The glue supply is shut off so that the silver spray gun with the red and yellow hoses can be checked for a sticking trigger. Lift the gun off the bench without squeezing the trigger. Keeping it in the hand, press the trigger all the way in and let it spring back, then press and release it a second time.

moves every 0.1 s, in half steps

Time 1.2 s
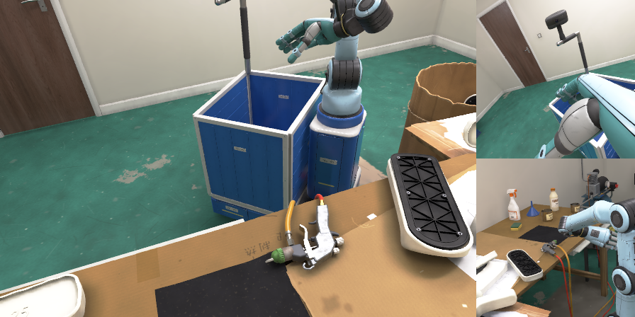C537 R529590503418556492488498599114t518487647i525624648m505625649r485625645l467623622e597524578

hold
hold
Ri501500500r500488501l500497501
Ri502500500m502500500r500451492l502474508
Ri503500500r502431465l507437495
Rm502500500r503443437l509429461
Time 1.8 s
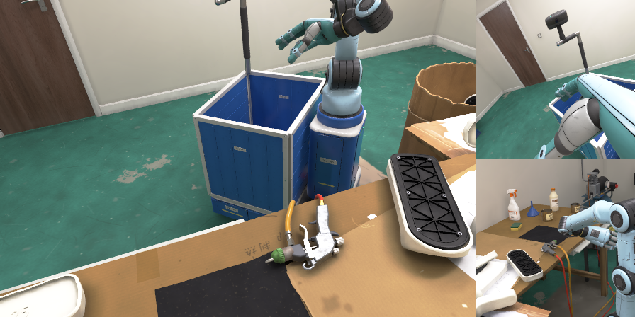C537 R529590503418556492488498599114t518487647i528624649m506625649r486560621l471572625e597524578

Rr503475446l506456446
Rl501489459
Rl500501485
Ri500499500r500500498l500502493
R502500480503490500500t500503501i500494501m500496500
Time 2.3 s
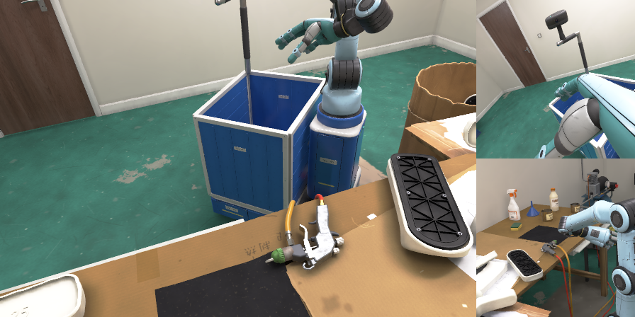C537 R529590503418556492488498599114t518487647i528623649m507625649r488548579l474546573e597524578

R506500452507476502500t500507501i500491501m500493500
R510502426511462504500t500510501i500489500m500490500
R512502412512454506500t500511500i500490500m500490500
R511502407513452507500t500510500i500490500m500489500
R511502407512452506500t500510500i500490500m500489500
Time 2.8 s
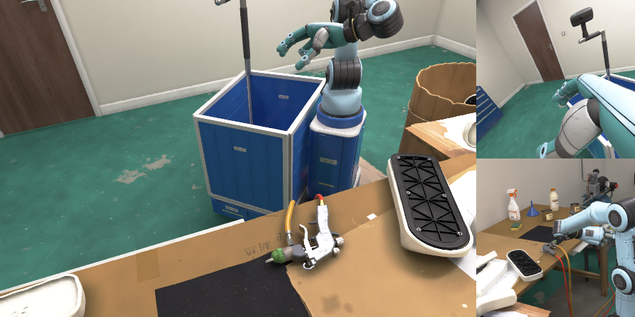C537 R530591487420555475463489592086t518503648i528605649m507609649r488548579l474547571e597524575

R510502406514452504500t500510500i500490500m500489500
R510502406514450504500t500511500i500496500m500490500
R510504403515450506500t500503500i500496500m500495500
R509504401515450506500t500503500m500497500
R507506403515452503500t500502500i500498500m500498500
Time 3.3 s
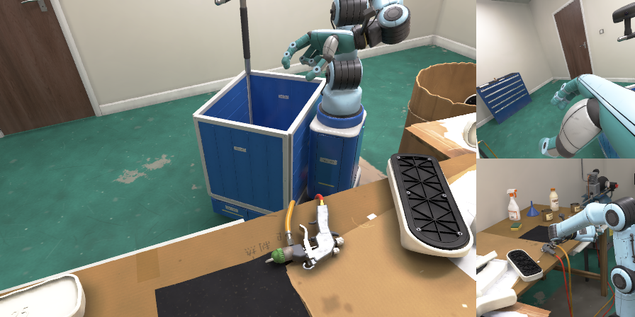C537 R533592467430556456436479574066t518513648i528597649m507597649r488548579l474547571e597524571

R506506401515450503500t501516498i500493499m500492498r500500497l501500498
R505508399515450503500t500501500i500499500m500499500r500501500l501500500
R504508398517450502500i500502500r500500501
R504510395517452502500
R501510395518452501500t500498500
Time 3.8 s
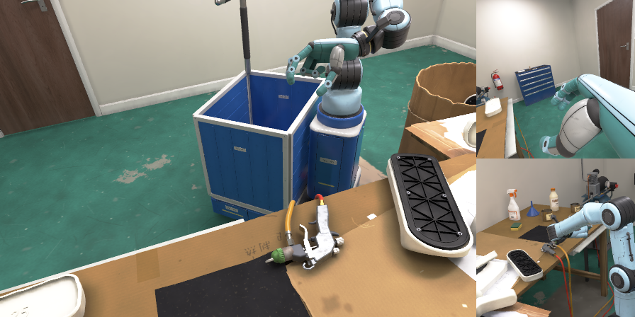C537 R534593448444561444418471550063t518515648i528596649m507596649r488548579l475547571e597524566

R500512393520454500500
R499512392520454500500
R496514388522454498500
R494516385523456497500
R491520379526456495500
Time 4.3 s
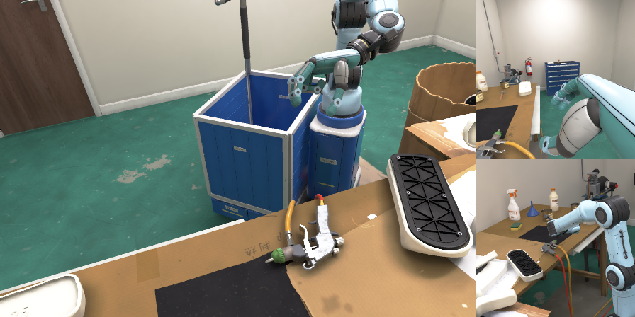C537 R535597423465572440407467514063t518515648i528597649m507596649r488548579l475547571e595525557

R488524375529460492500
R483530368531462488500
R476534366534468486500
R472542367538476483500
R465550372539484482500
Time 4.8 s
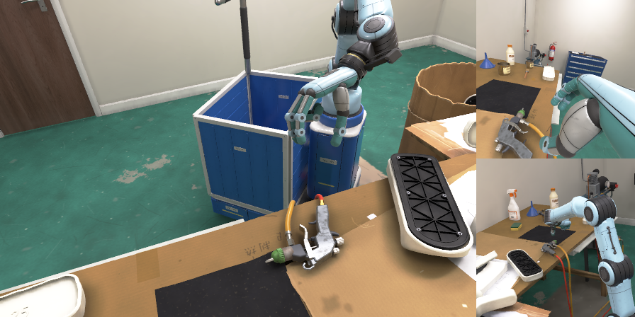C537 R532605398485587453404475486063t518515648i528597649m507596649r488548579l475547571e590530537

R466562386541492481500
R467574404542496479500
R474584421544498481500
R478590433545498482500
R480592442546498484500
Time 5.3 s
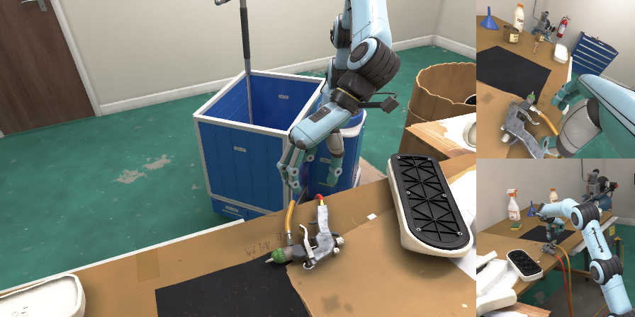C537 R527621382498598482402494479063t518515648i528597649m507596649r488548579l475547571e582544509

R480592449544500485500
R485572461536500487500
R491544476
hold
hold
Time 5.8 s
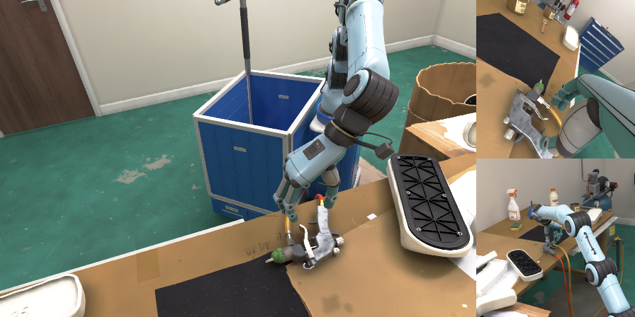C537 R525632376504600501402504479063t518515648i528597649m507596649r488548579l475547571e577559491

hold
Rt499497500m499501500
Rt497485500m498515501
Rm498516501
Rm499516500
Rm500516499
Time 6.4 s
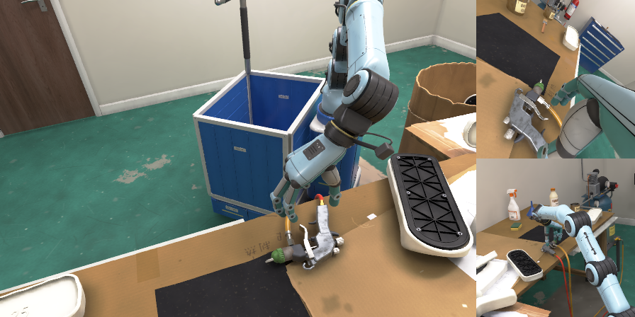C537 R525632376504600501402504479087t515501648i528597649m505614650r488548579l475547571e577559491

Rm500516498
Rm500516497
Rm500513498
Rm500509499
Rm500506500
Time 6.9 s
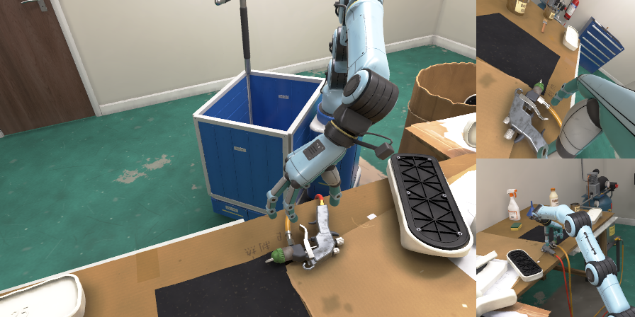C537 R525632376504600501402504479099t515500648i528597649m505637647r488548579l475547571e577559491

hold
Rm500502500
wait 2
R508522494500498500500
R514544486
R516560485
R510562490
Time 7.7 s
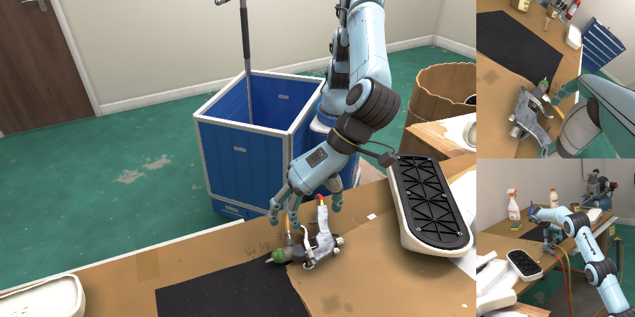C537 R526637375504600501403505478100t515500648i528597649m505639647r488548579l475547571e577561490

R505554496
R502546499
R502536499
R500528500
R501518502
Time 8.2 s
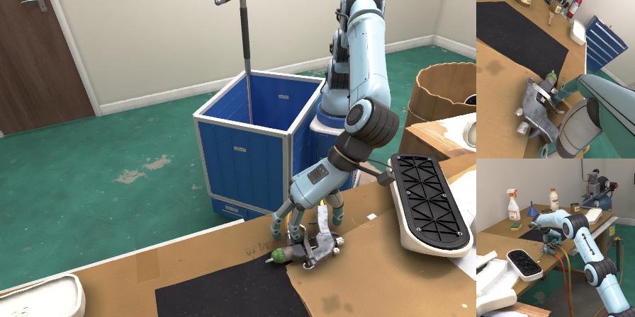C537 R527646374504600501403504478100t515500648i528597649m505639647r488548579l475547571e577563488

hold
hold
hold
Rt503502500i500496500m503482502
Rt503504500i500495500m503480502
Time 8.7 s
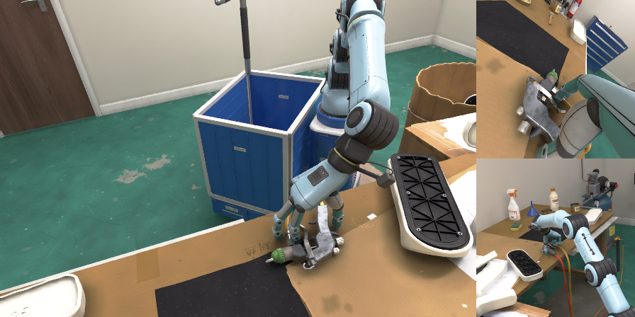C537 R527647374504600501403504478093t517501648i528595649m507631648r488548579l475547571e577563488

R500502500t502504500
Rt501504500i500495500m500497501
Rt500504500i500495500
Rt500504500i500495500
Rt500504500i500501500
Rt500501500i500499500m500498500
Rt500507500i500495499m500495501r500500498l500500498
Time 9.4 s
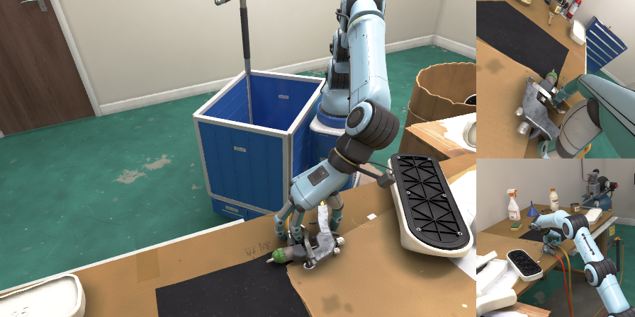C537 R527647374504600501403504478083t518507648i528591649m507626649r488548579l475547571e577563488

Rt500512500i499492499m500491501r500500496l500500497
Rt501514500i499491499m500490502l501500497
Rt501514500i499491499m500489502r500500496l501501497
Rt501515499m500490501r500500497l501501497
Rr500500497l500501497
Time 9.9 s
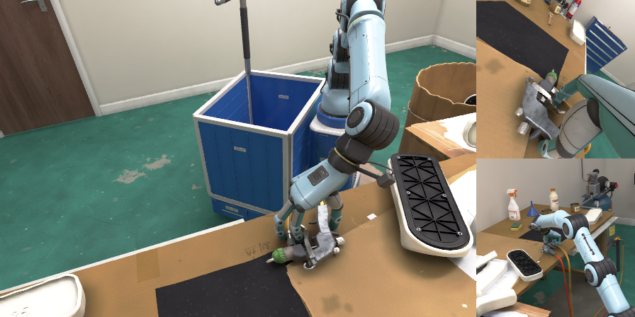C537 R527647374503600501403503478080t518509648i528589649m508624649r488548574l475547567e577563488

Rr500501497l500500497
hold
Rt500515499i500491498m500490501r500501497l500501497
hold
Ri500491499r500501498
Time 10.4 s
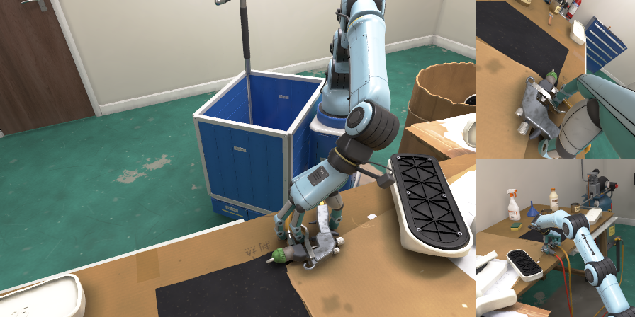C537 R527647374503600501403503478079t518509648i528588649m508624649r489549569l474549562e577563488

hold
Rt501516499m500489501r499502499l500501499
hold
R500496500
R502486499
R502468499
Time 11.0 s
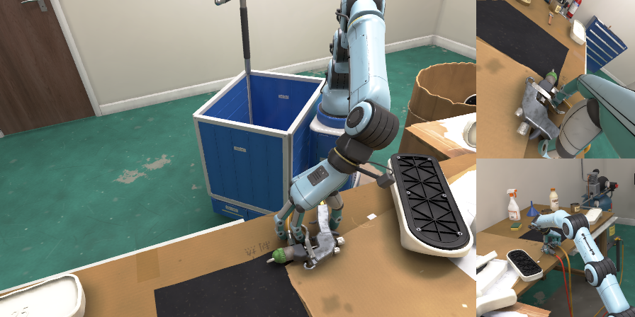C537 R527647374504600501403504478079t518509648i528587649m508624649r488551567l474550561e577563488

R500450500
R500434500
R498426501
R500428500
R500432500
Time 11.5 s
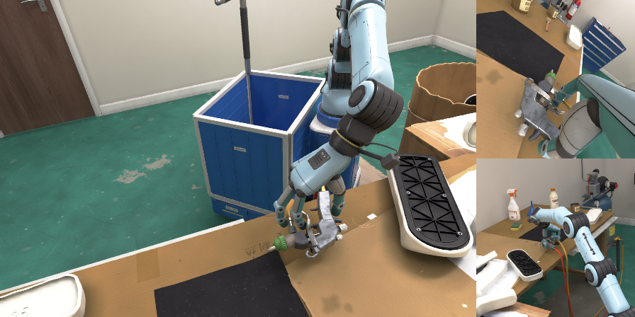C537 R527635374504600501403504478078t519509648i528587649m508623649r488551567l474550561e577561489

R500450500
hold
hold
hold
hold
